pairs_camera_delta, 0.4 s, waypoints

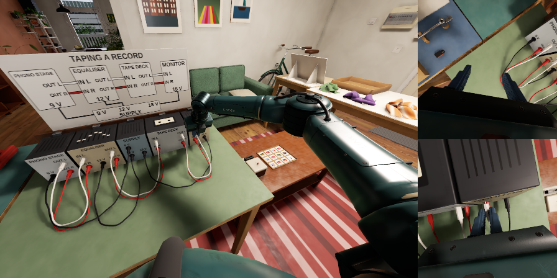R -61 -24 661, -18 48 86, 91 -24 33, 11. L -509 179 259, -39 60 70, 43 -55 71, 70. Base. Camera 479, 0 -79 -62

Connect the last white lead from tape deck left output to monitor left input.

R: position x=-2 y=-4 z=+5 rotation rx=+0.4 ry=+0.0 rz=+0.1 grip=-11 | L: position x=+0 y=+0 z=+1 | base forward=+0 left=+0 turn_left=+0.0
